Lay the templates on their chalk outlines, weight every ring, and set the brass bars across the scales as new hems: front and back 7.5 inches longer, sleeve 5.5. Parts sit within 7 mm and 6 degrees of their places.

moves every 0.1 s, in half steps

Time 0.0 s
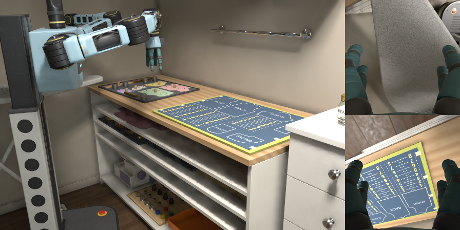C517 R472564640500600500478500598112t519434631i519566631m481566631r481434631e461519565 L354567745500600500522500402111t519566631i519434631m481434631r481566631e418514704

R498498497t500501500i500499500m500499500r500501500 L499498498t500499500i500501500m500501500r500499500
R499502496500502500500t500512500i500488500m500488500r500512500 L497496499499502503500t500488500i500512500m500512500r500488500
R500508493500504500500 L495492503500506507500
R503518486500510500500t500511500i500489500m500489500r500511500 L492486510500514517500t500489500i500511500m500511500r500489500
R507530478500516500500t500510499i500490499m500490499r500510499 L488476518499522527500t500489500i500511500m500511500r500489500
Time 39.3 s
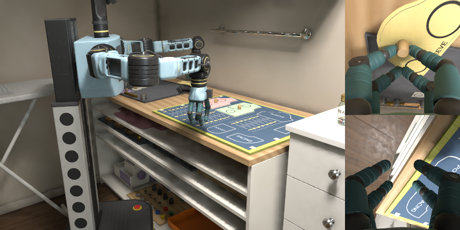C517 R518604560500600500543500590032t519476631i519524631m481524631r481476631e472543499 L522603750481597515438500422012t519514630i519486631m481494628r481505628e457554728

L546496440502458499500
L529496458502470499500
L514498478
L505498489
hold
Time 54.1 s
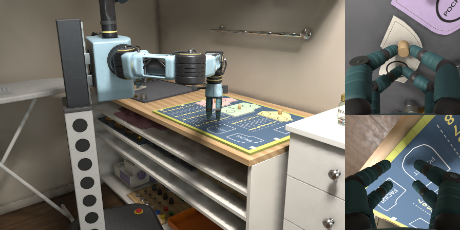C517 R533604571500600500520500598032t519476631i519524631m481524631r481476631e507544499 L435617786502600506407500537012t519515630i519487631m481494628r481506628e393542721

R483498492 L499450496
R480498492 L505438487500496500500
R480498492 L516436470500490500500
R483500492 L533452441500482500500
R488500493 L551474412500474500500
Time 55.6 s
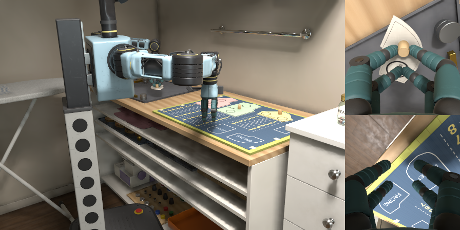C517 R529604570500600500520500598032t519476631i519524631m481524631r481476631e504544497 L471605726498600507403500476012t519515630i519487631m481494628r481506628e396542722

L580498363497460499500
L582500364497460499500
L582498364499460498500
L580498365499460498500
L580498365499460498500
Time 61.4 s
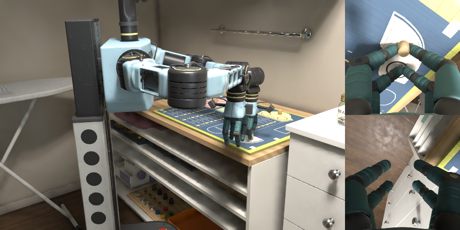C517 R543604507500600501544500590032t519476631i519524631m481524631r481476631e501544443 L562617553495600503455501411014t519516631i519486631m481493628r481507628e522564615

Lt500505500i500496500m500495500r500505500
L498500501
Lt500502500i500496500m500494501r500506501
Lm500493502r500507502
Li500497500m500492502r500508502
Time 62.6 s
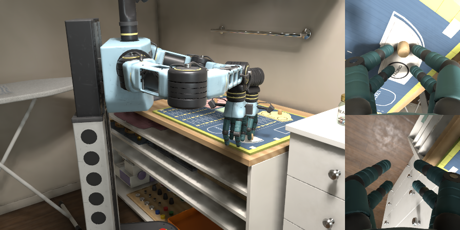C517 R543604507500600501544500590032t519476631i519524631m481524631r481476631e501544443 L562617553495600503455501411025t519521631i519479631m481480631r481520631e522564615

L498468501
R499498503 L496452505
R501498516 L495442518499506498500
R505498535 L492442537499514498500
R513500571 L490458574499528496500e501482577
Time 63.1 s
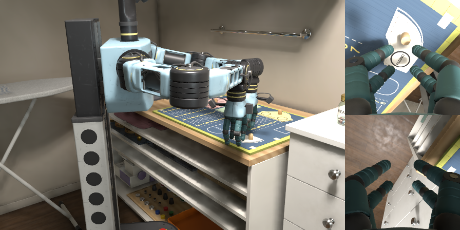C517 R543604509500600501544500590032t519476631i519524631m481524631r481476631e504544444 L561608555496600503452501412025t519521631i519479631m481480631r481520631e523560618

R520498603 L485476609499540496500
R527498632 L481492639500552493500
R528498648 L478496656502558492500
R529498652e589498626 L475498662504562492500
R528498655e577498637 L474498663505564494500
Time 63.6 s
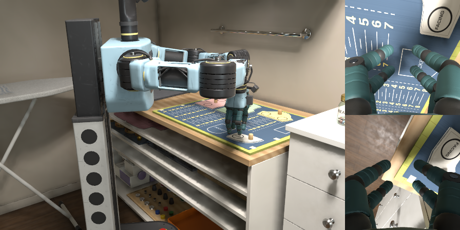C517 R549604536499600500544501590032t519476631i519524631m481524631r481476631e523544465 L558604583504600503423505436025t519521631i519479631m481480631r481520631e517560647

R530498654e562494644 L474498663505564494500
R530498654 L475498662507564493500
R529498645 L476498664507562493500
R525498633 L478496663509562492500e388472598
R518498601 L475496662510562493500
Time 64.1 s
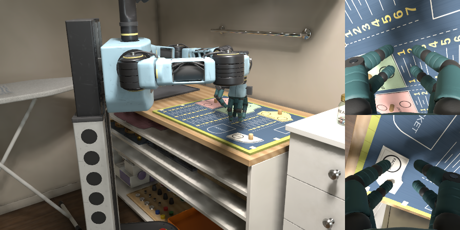C517 R556604569499600499544501590032t519476631i519524631m481524631r481476631e533544496 L554604619512599503403513479025t519521631i519479631m481480631r481520631e496556673

R511498570 L476496660512562492500
R507498534 L475496658513562494500
L477496658514562493500
L477496658516562491500
L477494658516562491500
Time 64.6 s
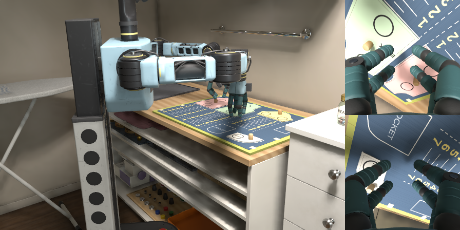C517 R558604578500600500544500590032t519476631i519524631m481524631r481476631e533544505 L549604654520598504405518526025t519521631i519479631m481480631r481520631e470549686

L476496660516560491500
L476494660516560491500
L476496660519560492500
L477494658520562491500
L477494658523560491500
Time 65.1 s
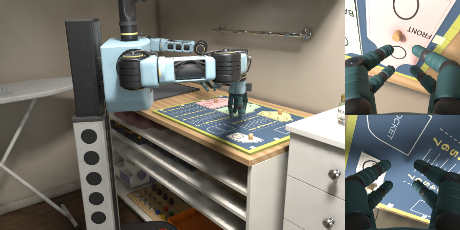C517 R558604578500600500544500590032t519476631i519524631m481524631r481476631e533544505 L545603690529596504429518568025t519521631i519479631m481480631r481520631e453543687

L477494658523560491500
L477496658523560491500
L476496657523558491500
L478498648524556493500
L481496634524550493500
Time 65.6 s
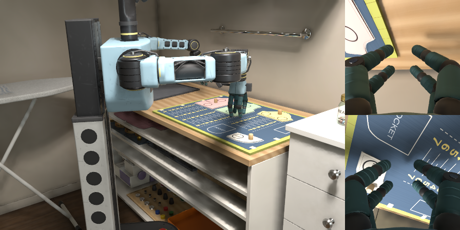C517 R558604578500600500544500590032t519476631i519524631m481524631r481476631e533544505 L540602725537593505466509594025t519521631i519479631m481480631r481520631e452543687

L485498602520538494500
L490498567514526495500
L495498532509514499500
L500498510
hold
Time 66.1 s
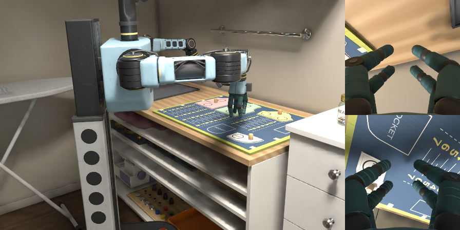C517 R558604578500600500544500590032t519476631i519524631m481524631r481476631e533544505 L538602740540591506485500599025t519521631i519479631m481480631r481520631e457545687

hold
hold
hold
hold
R498500497 L498498494
hold
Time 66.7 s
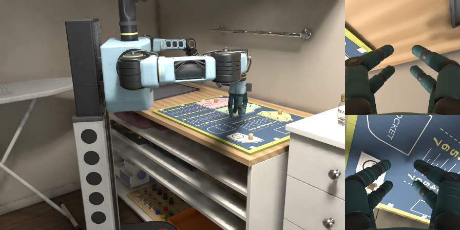C517 R558604578500600500544500590032t519476631i519524631m481524631r481476631e533544505 L539602740540591506485500599025t519521631i519479631m481480631r481520631e457545687

L498496494
R498498497
hold
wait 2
B497505506
B491516521
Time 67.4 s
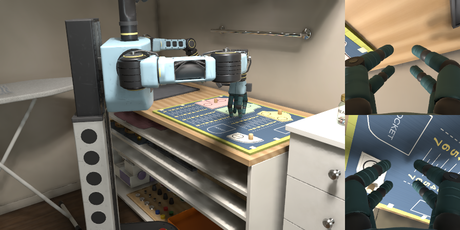C517 R558604578500600501543500590032t519476631i519524631m481524631r481476631e533544506 L538602740540591506485500599025t519521631i519479631m481480631r481520631e456545688

B483529539
B476540554
B472545560
B472544559
R501500494 B477537550
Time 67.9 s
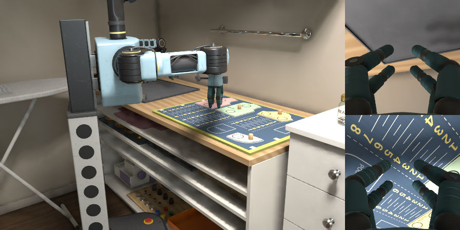C517 R537604618500600500526500597032t519476631i519524631m481524631r481476631e527544541 L488603774539591513467500594025t519521631i519479631m481480631r481520631e418545706

B484526535
B493513517
B498508512
B500516521
B499530537
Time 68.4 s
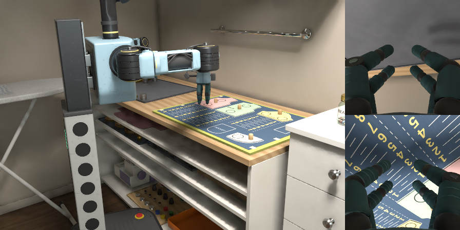C517 R528604634499600501517499598032t519476631i519524631m481524631r481476631e523544558 L465600784537591518459499591025t519521631i519479631m481480631r481520631e400545713

L488510511499500498500 B498542550
L488510511 B496549558
B496549558
B497543552
B498534541
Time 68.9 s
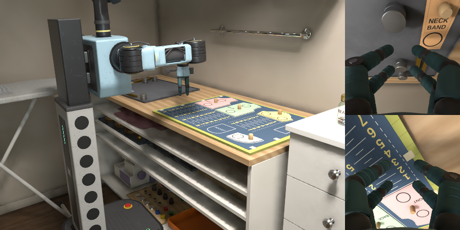C517 R504604676500600500498500600032t519476631i519524631m481524631r481476631e516544599 L413603812533591523442500581025t519521631i519479631m481480631r481520631e365545727

B499521527
hold
hold
hold
hold
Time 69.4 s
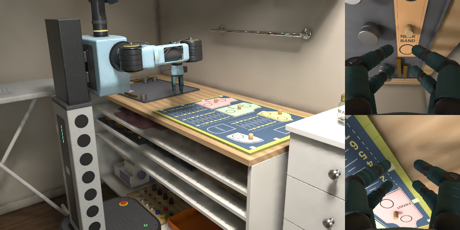C517 R499604683499600500493500600032t519476631i519524631m481524631r481476631e514544608 L402601814532591526438500579025t519521631i519479631m481480631r481520631e356545729

hold
hold
hold
hold
hold
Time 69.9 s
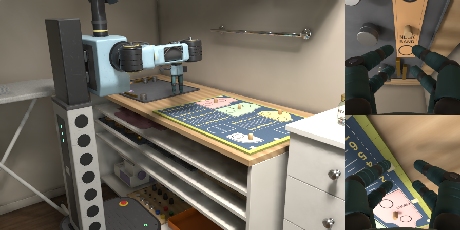C517 R498604684500600500493500600032t519476631i519524631m481524631r481476631e513544608 L401602815532591525438500579025t519521631i519479631m481480631r481520631e356545729

hold
hold
L499498498498494501500
L501498497498486501500
L501496497495474503500
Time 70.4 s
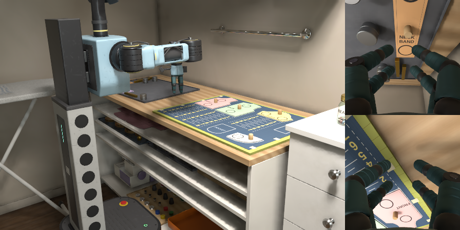C517 R498604684500600500493500600032t519476631i519524631m481524631r481476631e513544608 L401602815531592526436500577025t519521631i519479631m481480631r481520631e356545729

L501498497493462505500
L499498498492452506500
L499498498493444505500
L500498500495442503500
L500498500495440503500
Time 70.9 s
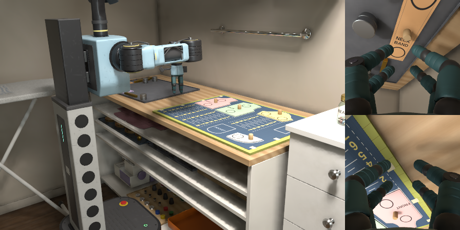C517 R499604684500600500493500600032t519476631i519524631m481524631r481476631e513544609 L401602815518594530413501549025t519521631i519479631m481480631r481520631e358546730

L500498500498440504500
L499498498501440504500
L501498497502440503500
L499498498504440502500
L500498500506440501500
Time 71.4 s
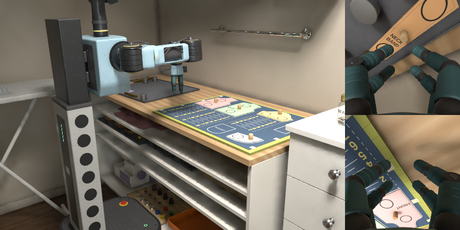C517 R498604684500600500493500600032t519476631i519524631m481524631r481476631e513544609 L400602816501594534400499506025t519521631i519479631m481480631r481520631e361547731

L500498500508442502500
L502498499510444500500
L499498498512450499500
L499498498510460500500
L499498498507474500500
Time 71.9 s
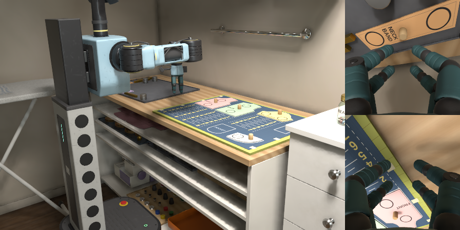C517 R499604684500600500493500600032t519476631i519524631m481524631r481476631e513544609 L400602817486592537406500466025t519521631i519479631m481480631r481520631e364548733

L501498497503486501500
hold
hold
hold
L493526505
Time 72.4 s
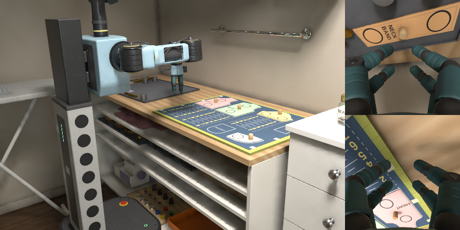C517 R498604684500600500493500600032t519476631i519524631m481524631r481476631e513544608 L400602817484591537408500461025t519521631i519479631m481480631r481520631e365549733

L491552511
L487568521
L489564522t500496500i500505500m500504500r500495500
L493548515
L496532505r500495500
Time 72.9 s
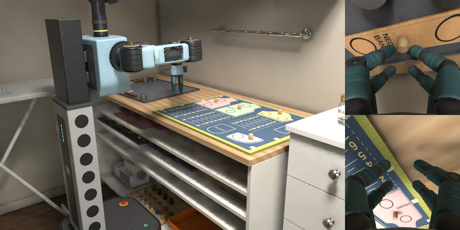C517 R499604684500600500493500600032t519476631i519524631m481524631r481476631e513544608 L398615821484591537408500461018t519518631i519483631m481483631r481517631e369553734

L497516499t500496500i500505500m500504500r500495500
L499506496t500496500i500505500m500504500r500495500
Lt500501500i500500501r500495500
Li500499500m500504500r500496500
Lm500504500
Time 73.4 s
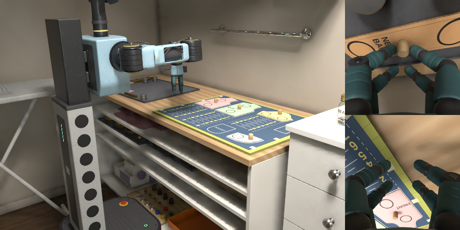C517 R499604684500600500493500600032t519476631i519524631m481524631r481476631e513544608 L398617821484591537408500461017t519517631i519484632m481487631r481511631e369553734

Lt500499500i500505499m500501500
Lt500493498i500513496m500508497r500491496
Lt500488496i500520492m500514493r500484492
Lt500486494i500521490m500517491r500482490
Lr500486492
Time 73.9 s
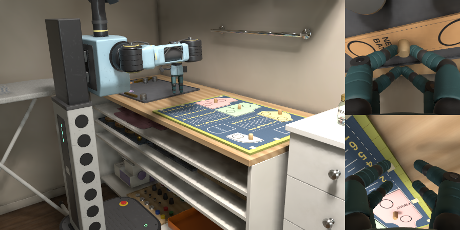C517 R498604684500600500493500600032t519476631i519524631m481524631r481476631e513544608 L398617821484591537408500461012t519516630i519487631m481493628r481504628e369553734

Lt500486495i500521490m500514493r500486493
R495498496 L499490498
R488498493 L499484498
R474498491 L499468496
R463500489 L501454494
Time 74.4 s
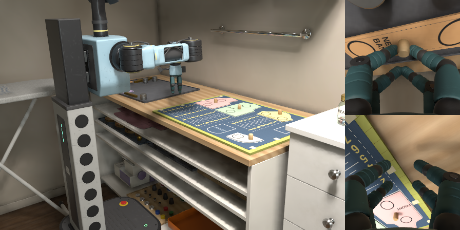C517 R496604683500600500493500600032t519476631i519524631m481524631r481476631e514544608 L398614821484591537408500461012t519515630i519487631m481493629r481504629e369553734

R454500486 L506442491500504500500
R448500485 L513440487500512500500
R447498483 L531454474500526500500
R450498483 L549474462500538500500
R462498487 L564490452500548500500
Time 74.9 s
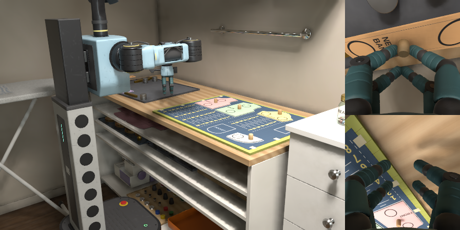C517 R485604681500600500493500600032t519476631i519524631m481524631r481476631e513544609 L404605816490591540403500476012t519515630i519487631m481493629r481504629e365549733

R474500491 L571496449500554500500
R487500495 L576496445500558500500
L578496444500560500500
R498498497 L575496444499562498500
L575494444499562498500
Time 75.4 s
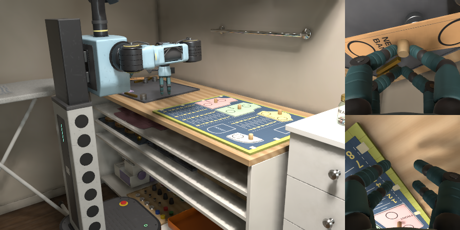C517 R483604680500600500493500600032t519476631i519524631m481524631r481476631e513544609 L421604805508591540402500520012t519515630i519487631m481493629r481504629e360547731

L575496444499560498500
L576496445500560500500
L576496445500560500500
L576496445500560500500
L576494445499560498500
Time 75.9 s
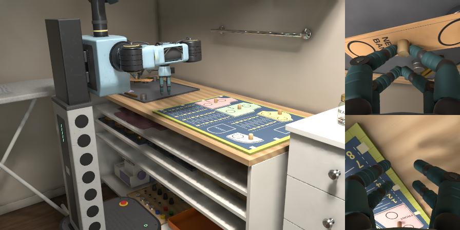C517 R483604680500600500493500600032t519476631i519524631m481524631r481476631e513544609 L439604793525591533421499562012t519515630i519487631m481493629r481504629e361548732

L576494445499560498500e525508512
L578496447499560498500e531506513
L578496447500560500500
L578496447500560500500
L576496445500560500500
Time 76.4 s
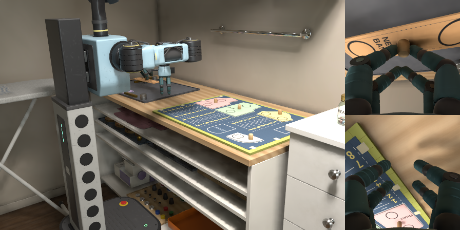C517 R483604680500600500493500600032t519476631i519524631m481524631r481476631e513544609 L456603782536591518457500590012t519515630i519487631m481493629r481504629e368550734

L576494445500560500500
L576494445500560500500
L578494447500560500500
L579496446499560498500
L579496446501560497500
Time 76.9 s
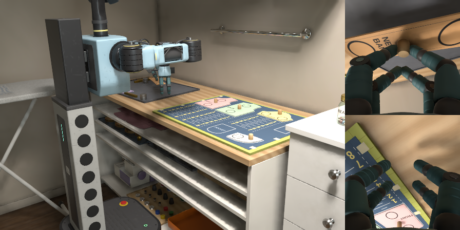C517 R483604680500600500493500600032t519476631i519524631m481524631r481476631e513544609 L473603770540591499501500600012t519515630i519487631m481493629r481504629e380554737

L578496447502558499500
L574496449502556499500
L569494453500552500500
L553494461500542500500
L537496472500528500500
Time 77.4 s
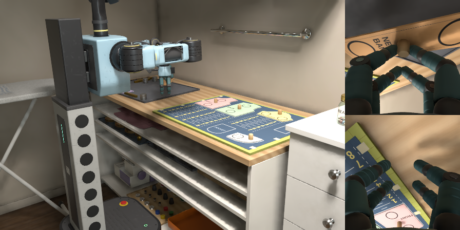C517 R483604680500600500493500600032t519476631i519524631m481524631r481476631e513544609 L488602760537591484539500592012t519515630i519487631m481493629r481504629e397556736

L518498483502514499500
hold
hold
hold
L499498498500500500500
hold
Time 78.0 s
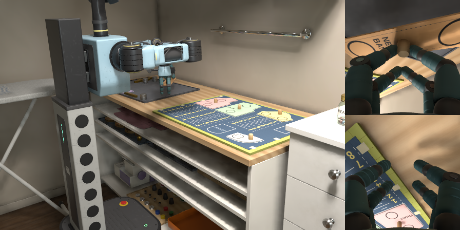C517 R483604680500600500493500600032t519476631i519524631m481524631r481476631e513544609 L490602758537591483543500590012t519515630i519487631m481493629r481504629e399557736

B500497497
B500487486
B500473470
B500459454
B499448443
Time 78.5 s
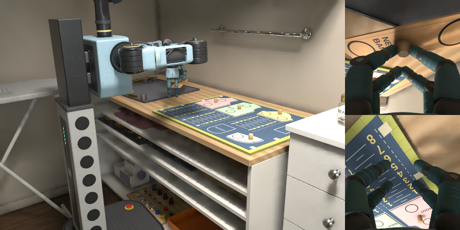C517 R496604662500600500503500600032t519476631i519524631m481524631r481476631e518544592 L511603739535591479552500586012t519515630i519487631m481493629r481504629e415557728

B499440435
B499438433
B499441435
L496498501 B498449442
B499459454
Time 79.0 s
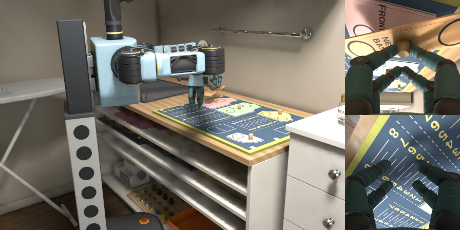C517 R520604614500600501526499597032t519476631i519524631m481524631r481476631e526544542 L552602686529591472570500572012t519515630i519487631m481493629r481504629e456557697

B500472469
B500487485
B504493489
B512488479
B521477462
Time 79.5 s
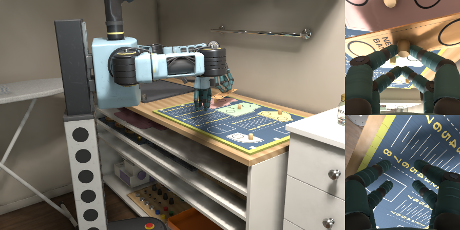C517 R527604601500600499533500594032t519476631i519524631m481524631r481476631e527544525 L564602671528591469575500566012t519515630i519487631m481493629r481504629e471557685

B529466447
B534458436
B537454430
B536455429
B534458434
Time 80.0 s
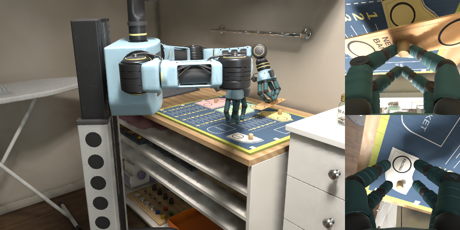C517 R555604556500600501555500584032t519476631i519524631m481524631r481476631e536544486 L608602614519591464589500546012t519515630i519487631m481493629r481504629e517557655

B529464443
B523472456
B515483471
hold
hold
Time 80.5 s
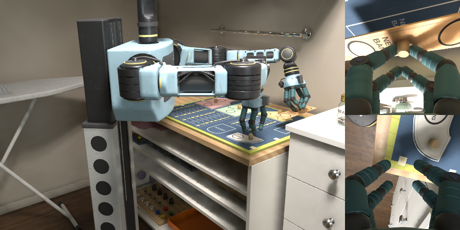C517 R563604533500600501564499577032t519476631i519524631m481524631r481476631e536544462 L622602585515592462593500536012t519515630i519487631m481493629r481504629e541557632

hold
hold
hold
hold
hold
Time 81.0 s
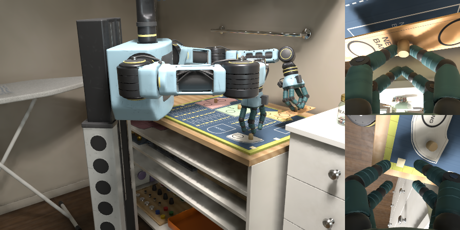C517 R563604534500600500564500577032t519476631i519524631m481524631r481476631e536544462 L622602586515591462593500536012t519515630i519487631m481493629r481504629e541557632

hold
hold
hold
hold
L496522483500502500500
